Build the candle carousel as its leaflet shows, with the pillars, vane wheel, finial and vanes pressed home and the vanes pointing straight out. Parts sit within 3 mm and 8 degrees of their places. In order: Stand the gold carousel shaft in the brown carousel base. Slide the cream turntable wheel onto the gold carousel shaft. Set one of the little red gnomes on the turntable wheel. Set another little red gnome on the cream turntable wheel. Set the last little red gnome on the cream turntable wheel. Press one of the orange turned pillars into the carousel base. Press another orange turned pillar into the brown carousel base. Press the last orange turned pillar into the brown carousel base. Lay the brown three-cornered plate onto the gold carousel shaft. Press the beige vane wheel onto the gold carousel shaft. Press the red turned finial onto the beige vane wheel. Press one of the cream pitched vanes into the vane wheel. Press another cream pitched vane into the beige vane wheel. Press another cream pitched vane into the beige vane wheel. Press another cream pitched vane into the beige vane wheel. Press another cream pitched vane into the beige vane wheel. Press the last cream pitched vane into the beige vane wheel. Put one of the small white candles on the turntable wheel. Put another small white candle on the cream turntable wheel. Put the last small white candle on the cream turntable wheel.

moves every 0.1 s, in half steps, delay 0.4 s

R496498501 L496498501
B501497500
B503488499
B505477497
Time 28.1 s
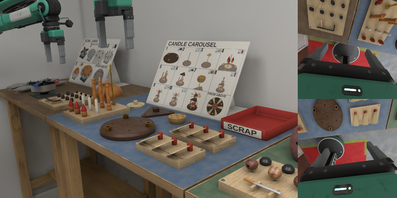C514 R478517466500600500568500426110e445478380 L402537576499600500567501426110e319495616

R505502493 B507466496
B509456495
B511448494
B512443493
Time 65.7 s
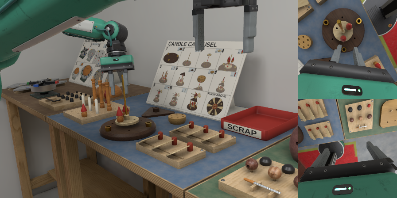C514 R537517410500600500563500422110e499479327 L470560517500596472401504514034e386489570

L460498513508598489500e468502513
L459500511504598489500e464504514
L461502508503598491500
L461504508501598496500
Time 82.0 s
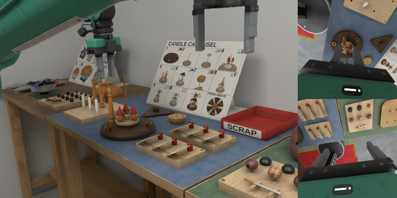C514 R537517410500600500563500422110e499479327 L462543516499600501568500574032e387479567

L460514614500510500500
L463526607502510500500
L469542582502508500500
L478554552
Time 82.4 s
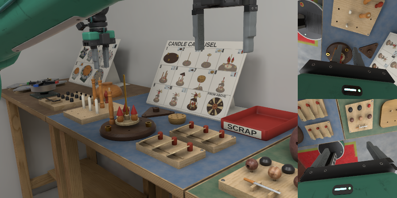C514 R537517411500600500563500422110e499479327 L454540541499600500573501568032e369480574

L490564526
L497564507
L498552498
L498536498
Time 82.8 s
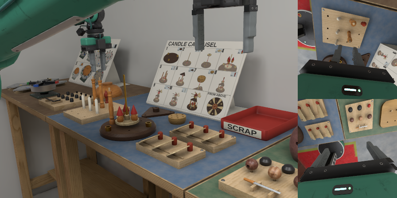C514 R537517411500600500563500422110e499479327 L448547562499600500577501563032e357486578

L498518500
hold
hold
L498498498
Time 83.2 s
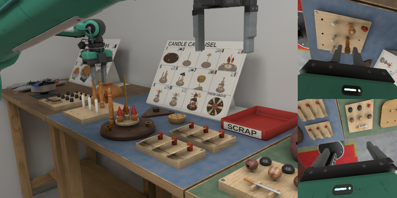C514 R537517411500600500563500422110e499479327 L447560564499600500577501563032e356492579

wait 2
L498498500500502500468
hold
L498498498500500500500
hold
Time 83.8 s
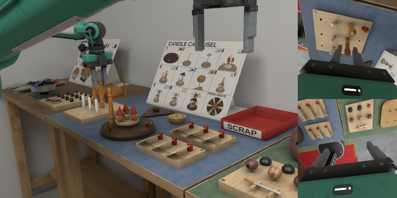C514 R537517411500600500563500422110e499479327 L447562564499600500577501563032e356493580

hold
hold
L498472500e504484497
L495444497e499472496
L486418478500502500500e491466495
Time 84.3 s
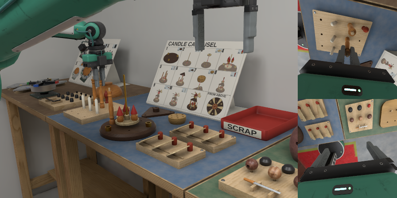C514 R537517411500600500563500422110e499479327 L447562564499600500578501563015e356493579

L474406456500504500500e485462494
L466412431500506500500e485460492
L463428409500508500500
L468444394498512502500
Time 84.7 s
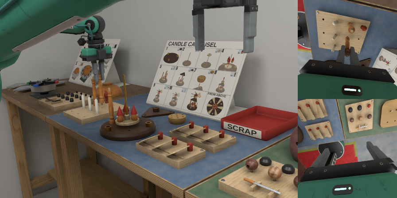C514 R537517411500600500563500422110e499479327 L447554563499600500578501563015e356490579

L481456384498512502500
L496472377498512500500
L512482376498514500500e570466480
L531492381498516500500
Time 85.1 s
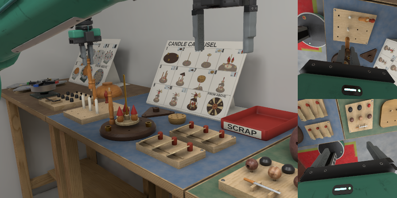C514 R537517410500600500563500422110e499479327 L440536547500600501581500558015e352482578

L550504386498516500500
L569516400498514500500
L585524413500514500500e622500452
L594534428500514498500e617508446
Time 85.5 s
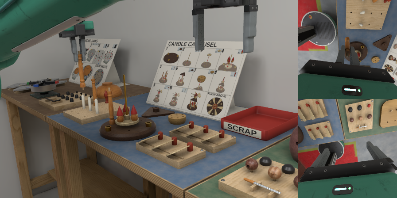C514 R537517411500600500563500422110e499479327 L440530521499600501587500550015e361475574

L598542441500512498500e607524448
L594550458500510498500e593532450
L585558472500508498500
L564560485
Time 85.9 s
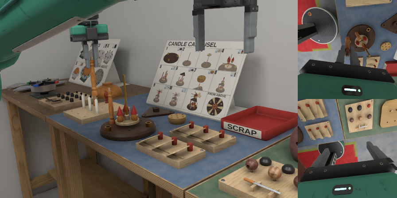C514 R537517410500600500563500422110e499479327 L456535499498600501592501540015e386472565

L543558493500504498500
L520550499
L504538501
L498520502
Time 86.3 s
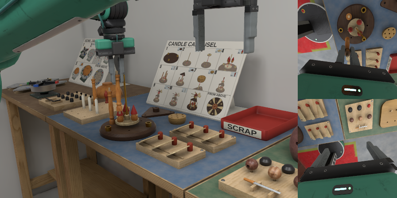C514 R537517410500600500563500422110e499479327 L475546489498600501594502533015e407478553

L496506501
hold
hold
hold
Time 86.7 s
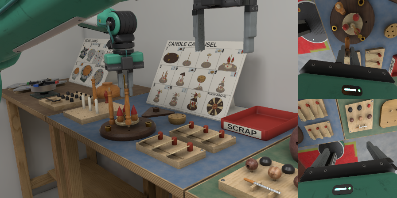C514 R537517411500600500563500422110e499479327 L480556489498600501595501532015e412485550

L498502502
L498504502
L496508501
L496508499
L496508499
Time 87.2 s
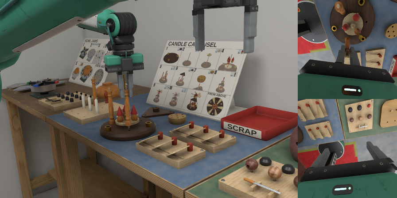C514 R537517410500600500563500422110e499479327 L480557489499600501595501532015e412485550

L498510500
L496512501
L496510501
L496508501
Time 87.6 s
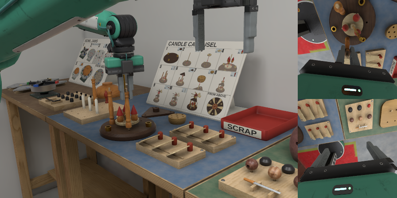C514 R537517410500600500563500422110e499479327 L480559489499600501595501532015e412486551

hold
hold
hold
L498512500
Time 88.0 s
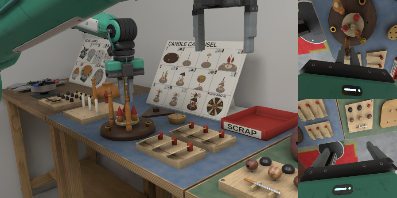C514 R537517410500600500563500422110e499479327 L480561489499600501595501532015e413488551

L498518500
L496518501
L496516501500500500500
L496508501
L496500501
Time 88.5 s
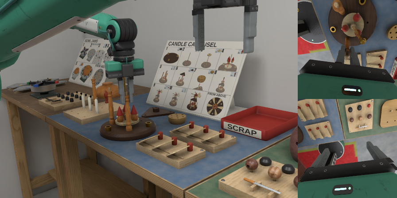C514 R537517410500600500563500422110e499479327 L480561489499600501595501532015e413488551

L496498501
hold
hold
hold
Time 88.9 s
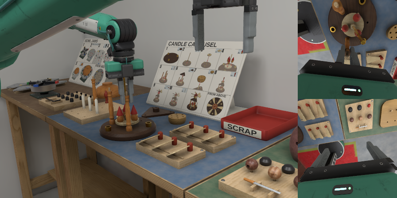C514 R537517410500600500563500422110e499479327 L480561489499600501595500532015e413488551

L496498501500500500517
hold
hold
L498498498
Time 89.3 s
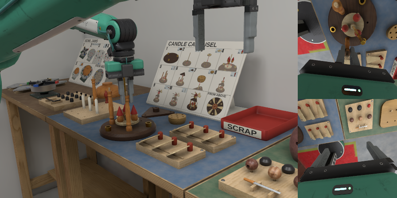C514 R537517410500600500563500422110e499479327 L480561489499600501595501532015e412488551

hold
hold
hold
L498472500
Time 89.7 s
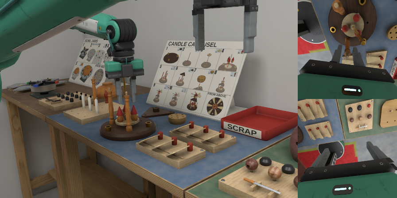C514 R537517410500600500563500422110e499479327 L480561489499600500595501532032e412488551

L496444503
L491416510e482456503
L485398519500502500500e473446507
L473396543
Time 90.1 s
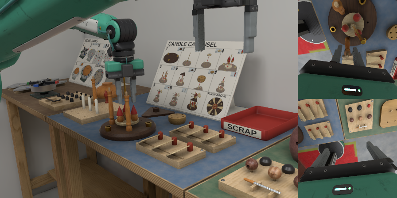C514 R537517410500600500563500422110e499479327 L480561489499600501595501532032e413488551

L461410569500504500500
L452428589500506500500
L447446600500506500500
L444462604500506500500
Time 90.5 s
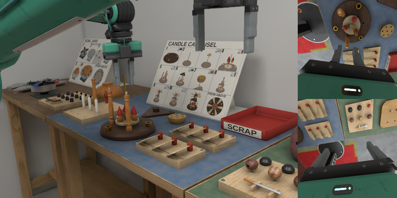C514 R537517410500600500563500422110e499479327 L479544491499600501595500531032e409479552

L443474607500506502500e416502542
L441484607500506502500e415506538
L441494607500506500500e417518536
L439506609500506500500e418524532
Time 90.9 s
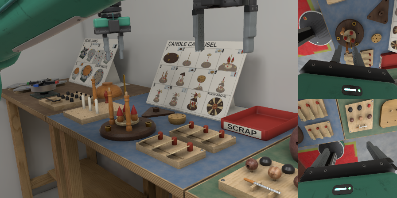C514 R537517411500600500563500422110e499479327 L470528510500600500596500528032e392473562

L441516611500506500500
L443526607502506500500
L444538602502504502500
L447554596500504502500
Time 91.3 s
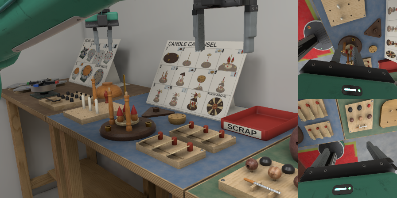C514 R537517410500600500563500422110e499479327 L458524534500600500597500523032e373475572

L453568587500504500500e445534511
L462582567502504500500
L475588547
L487584522
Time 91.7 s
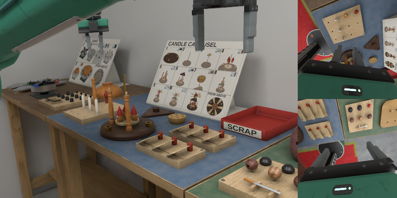C514 R537517411500600500563500422110e499479327 L447530558499600500598501519032e356482578

L495572507
L498554500
L498536498
L498518498
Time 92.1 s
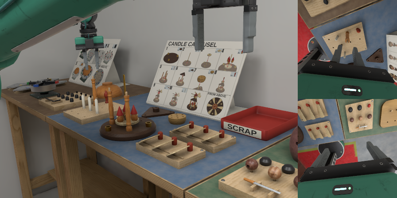C514 R537517411500600500563500422110e499479327 L439548573499600500599501516032e346491580

hold
hold
hold
L498498498500502500468
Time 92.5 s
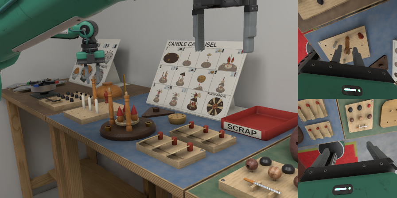C514 R537517411500600500563500422110e499479327 L439561574499600500599501516032e346496581

hold
hold
hold
L498498500
hold
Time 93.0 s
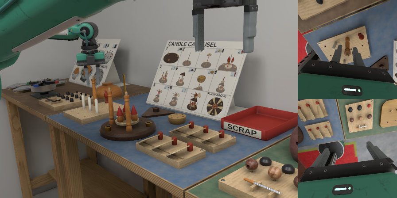C514 R537517411500600500563500422110e499479327 L439562574499600500599501516024e346497581

hold
L498472498
L501444496
L516428477500502500500e524468496
L537426453500504500500e541460493
L557436430500506500500
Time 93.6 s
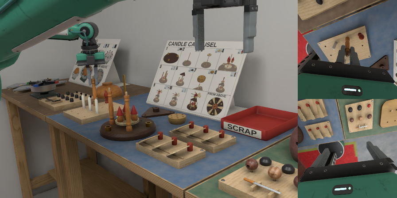C514 R537517411500600500563500422110e499479327 L439562574499600500599501515015e346497581

L571452413500508500500
L578468406500508500500
L579480404500508500500
L579488402498508500500e602482469
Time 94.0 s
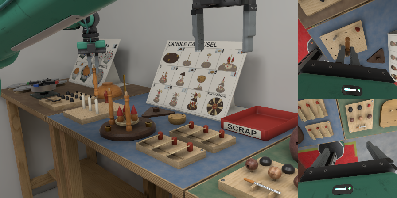C514 R537517411500600500563500422110e499479327 L443548569500600500599500514015e350490580

L579496402498508498500
L579504404500508498500
L579514404500508498500
L575524411500508498500
